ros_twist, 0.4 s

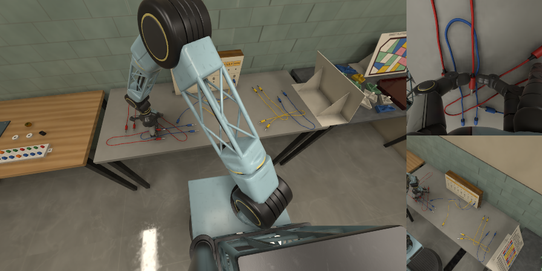R 563 410 14, -1 -6 -100, 100 -3 0, 9, tips 0 -20 157, 30 121 160, 0 12 161, -30 117 163. Base. Camera 8 194 781, 52 -8 -85, -14 -99 0

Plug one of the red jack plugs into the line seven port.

twist: {linear: {x: 0.001, y: 0.001, z: 0.061}, angular: {x: 0.00, y: 0.00, z: 0.00}}
gripper: {position: 0.000}
thumb: {thumb_x: 0.000, thumb_y: 0.004, thumb_z: -0.004}
index: {index_x: 0.000, index_y: -0.023, index_z: 0.016}
middle: {middle_x: 0.000, middle_y: -0.007, middle_z: -0.006}
ring: {ring_x: 0.000, ring_y: -0.020, ring_z: 0.015}
cmd_vel: {linear: {x: 0.000, y: 0.000}, angular: {z: 0.000}}
